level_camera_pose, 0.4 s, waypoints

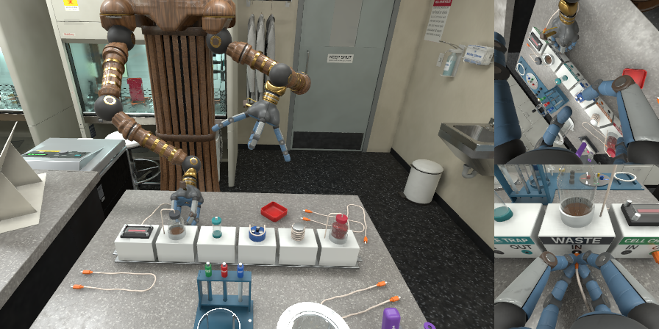R -235 765 894, -2 57 -82, -70 58 41, 7, tips 0 -12 178, 13 0 178, 0 14 178, -13 0 178. L 17 460 997, -37 88 -29, -2 30 95, 34, tips 0 27 163, 145 0 158, -1 -27 163, -146 0 157. Base. Camera 812, 1 47 88, 100 -2 0
R441691474498557418430558541007t500500500i500500500m500500500r500500500 L504615499463588471498530595034t500500500i500500500m500500500r500500500 B500500500

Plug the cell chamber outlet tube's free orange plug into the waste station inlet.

R441691472498557418430558542000t500524484i466500474m500467475r535499474 L504615499462588471498531595035r501500501
